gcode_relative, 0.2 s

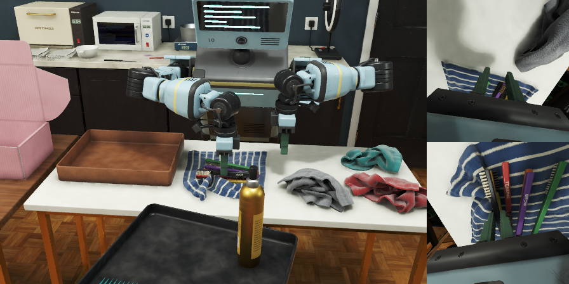R 551 -31 852, 1 0 -100, -100 -5 -1, 11. L 478 150 902, 1 1 -100, 100 0 1, 33. Base. Camera 1674 38 1477, -90 -8 -43, -9 100 1

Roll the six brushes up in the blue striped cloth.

T1 G91 G1 X-3.5 Y0.0 Z-0.2 A0.0 B-0.3 C-0.3 S9.0
